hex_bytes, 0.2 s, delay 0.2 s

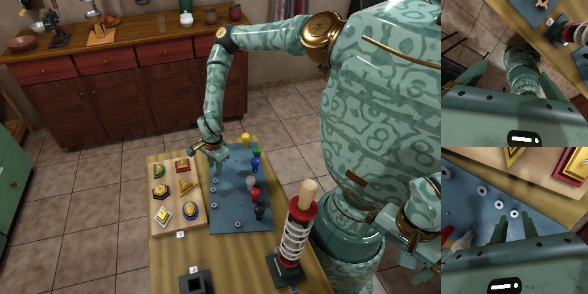R -63 758 656, -1 100 0, -70 -1 71, 31. L 325 590 242, -3 100 -2, -63 0 78, 110. Base. Camera 810, -4 70 71, 100 6 0

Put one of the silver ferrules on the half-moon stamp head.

800800800800800800B8E800800800800800800000800800800
